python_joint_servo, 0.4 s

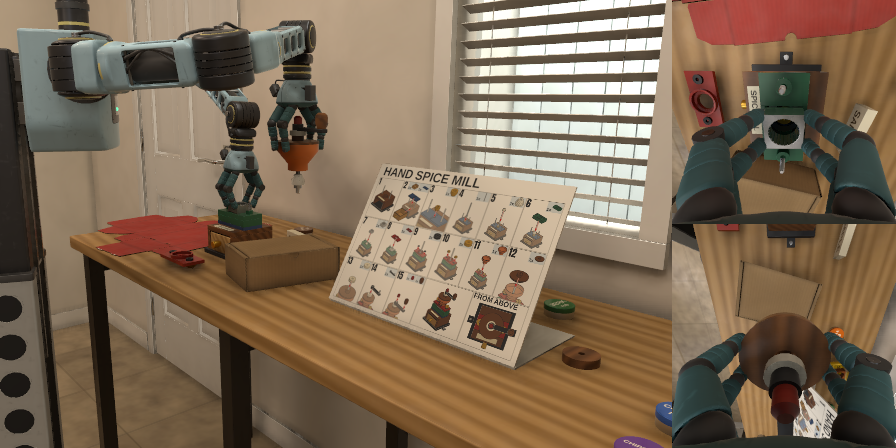R joints 92 40 -80 96 -87 102 -146, 490 -158 301, 0 0 -100, 92 39 0, 76, tips 19 -45 131, 19 47 131, -19 47 131, -19 -45 131. L joints 102 30 -120 109 -84 66 97, 406 98 135, -6 2 -100, 92 39 -5, 38, tips 18 27 130, 19 -27 131, -19 -27 131, -19 27 131. Torso joints 819. Base. Camera 148 -1403 406, 32 92 -21, 95 -33 1
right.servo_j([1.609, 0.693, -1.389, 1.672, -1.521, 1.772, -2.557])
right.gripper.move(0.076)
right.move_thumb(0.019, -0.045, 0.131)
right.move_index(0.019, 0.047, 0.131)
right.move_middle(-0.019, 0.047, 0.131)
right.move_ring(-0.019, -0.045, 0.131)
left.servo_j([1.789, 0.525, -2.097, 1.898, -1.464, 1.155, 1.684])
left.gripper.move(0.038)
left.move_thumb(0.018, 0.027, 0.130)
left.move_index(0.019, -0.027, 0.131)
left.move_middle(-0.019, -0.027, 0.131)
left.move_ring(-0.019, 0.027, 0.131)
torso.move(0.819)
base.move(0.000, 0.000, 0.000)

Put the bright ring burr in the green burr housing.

right.servo_j([1.611, 0.693, -1.387, 1.673, -1.520, 1.774, -2.556])
right.gripper.move(0.061)
right.move_thumb(0.018, -0.017, 0.128)
right.move_index(0.024, 0.004, 0.122)
right.move_middle(-0.014, 0.005, 0.122)
right.move_ring(-0.014, -0.005, 0.122)
left.servo_j([1.787, 0.541, -2.119, 1.943, -1.538, 1.109, 1.736])
left.gripper.move(0.023)
left.move_thumb(0.018, 0.011, 0.126)
left.move_index(0.019, -0.001, 0.122)
left.move_middle(-0.019, -0.003, 0.122)
left.move_ring(-0.019, 0.002, 0.122)
